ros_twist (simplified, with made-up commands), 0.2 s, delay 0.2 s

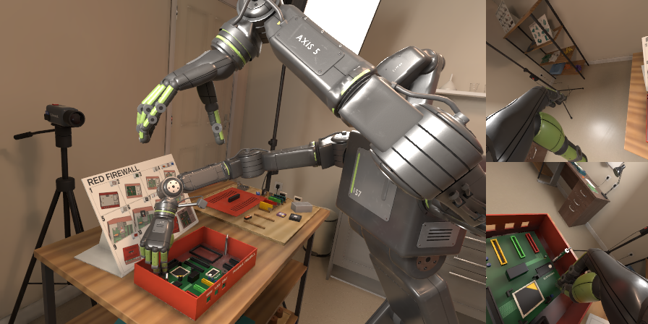R 600 -142 52, -1 0 -100, 28 96 0, 0, tips 14 41 124, 23 47 125, 6 49 125, -10 41 61, -22 40 55. L 578 120 478, 0 0 -100, -100 0 0, 96, tips 15 12 123, 21 -106 124, 4 -106 125, -13 -107 122, -28 -104 102. Base. Camera 610 605 568, -26 -93 -25, -97 24 11

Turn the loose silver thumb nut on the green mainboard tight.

right_twist: {linear: {x: -0.004, y: 0.002, z: -0.022}, angular: {x: -0.04, y: -0.02, z: -0.65}}
right_gripper: {position: 0.000}
right_thumb: {thumb_x: 0.000, thumb_y: 0.000, thumb_z: 0.000}
right_index: {index_x: 0.000, index_y: 0.000, index_z: 0.000}
right_middle: {middle_x: 0.000, middle_y: 0.000, middle_z: 0.000}
right_ring: {ring_x: 0.000, ring_y: 0.000, ring_z: 0.000}
right_little: {little_x: 0.000, little_y: 0.000, little_z: 0.000}
left_twist: {linear: {x: -0.004, y: 0.003, z: 0.002}, angular: {x: 0.00, y: 0.00, z: 0.00}}
left_gripper: {position: 0.096}
left_thumb: {thumb_x: 0.000, thumb_y: 0.000, thumb_z: 0.000}
left_index: {index_x: 0.000, index_y: 0.000, index_z: 0.000}
left_middle: {middle_x: 0.000, middle_y: 0.000, middle_z: 0.000}
left_ring: {ring_x: 0.000, ring_y: 0.000, ring_z: 0.000}
left_little: {little_x: 0.000, little_y: 0.000, little_z: 0.000}
cmd_vel: {linear: {x: 0.000, y: -0.001}, angular: {z: 0.00}}
